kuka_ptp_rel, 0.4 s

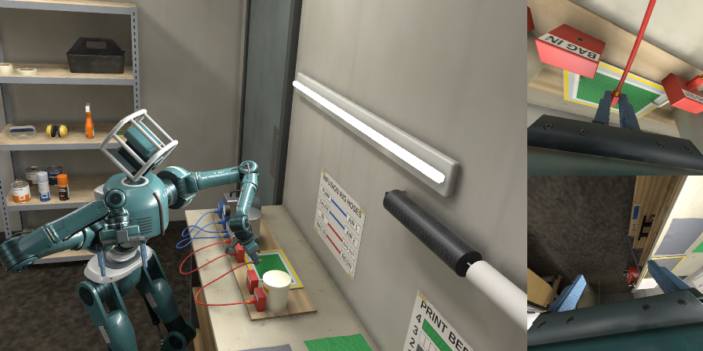R joints 157 78 -111 136 -77 112 -94, 306 -344 326, 39 -27 -88, 56 83 -1, 110. L joints 107 39 -116 113 78 -88 129, 452 225 98, 21 36 -91, -83 56 3, 15. Torso joints 382. Base. Camera 1167 -1177 1137, -42 82 -39, 88 48 7

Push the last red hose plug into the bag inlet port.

R: PTP_REL {A1 -0.02, A2 0.06, A3 -0.03, A4 0.05, A5 -0.05, A6 -0.02, A7 0.00}
L: PTP_REL {A1 0.69, A2 -11.24, A3 5.04, A4 2.24, A5 3.98, A6 -2.74, A7 6.83}
L: GRIP(0.0)
